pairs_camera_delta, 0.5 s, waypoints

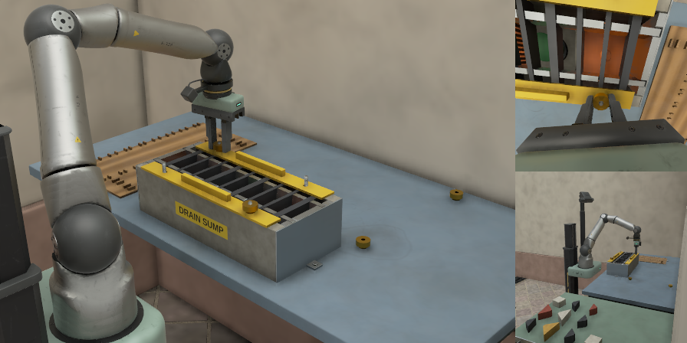R -85 -59 1695, 2 90 43, -83 -22 51, 27. Base. Camera 777, -2 -91 -42

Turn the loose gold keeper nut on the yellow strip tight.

position x=-1 y=+0 z=+0 rotation rx=+1.1 ry=+55.9 rz=+25.9 grip=-27 | base forward=+0 left=+0 turn_left=+0.0
